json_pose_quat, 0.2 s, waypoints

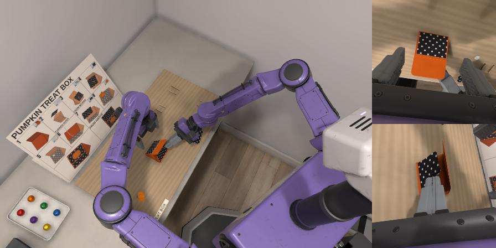R 505 44 69, 14 79 -60, 74 32 60, 0. L 563 101 124, -16 -7 -99, 40 -92 0, 94. Base. Camera 171 313 1074, 32 -34 -88, -61 -79 8
{"right": {"position": [0.505, 0.044, 0.069], "rotation": [0.121, -0.393, -0.804, -0.430], "gripper": 0.000}, "left": {"position": [0.563, 0.101, 0.124], "rotation": [0.017, 0.976, 0.201, -0.084], "gripper": 0.094}, "base": [0.000, 0.000, 0.000]}

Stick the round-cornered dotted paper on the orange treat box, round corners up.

{"right": {"position": [0.503, 0.043, 0.069], "rotation": [0.105, -0.404, -0.800, -0.430]}, "left": {"position": [0.559, 0.100, 0.102]}}
